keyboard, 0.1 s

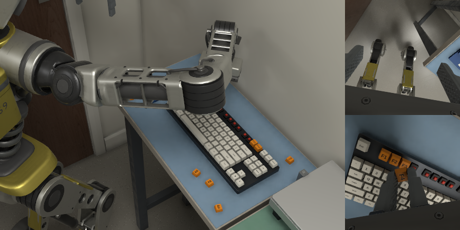R 130 947 933, -1 100 0, 95 1 -31, 16. L -228 820 1164, 0 100 0, 87 0 -50, 110. Base. Camera 1025, 0 75 66, 100 0 0

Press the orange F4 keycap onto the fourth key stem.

R> d4 f4 s6 q12 x10
